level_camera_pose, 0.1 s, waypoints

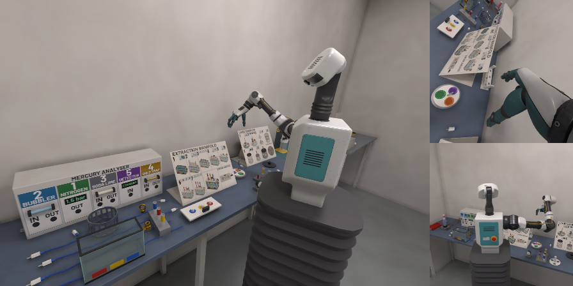R 181 322 1351, -7 98 16, -91 0 -42, 96, tips 15 -12 123, 23 106 124, 6 106 125, -10 40 67, -21 39 60. Base. Camera 685, 2 33 95, 100 -7 0
R545581588493598516409500458096t500500500i500500500m500500500r500500500l500500500 B500500500

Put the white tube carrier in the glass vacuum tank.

Ri499500500 B500489531
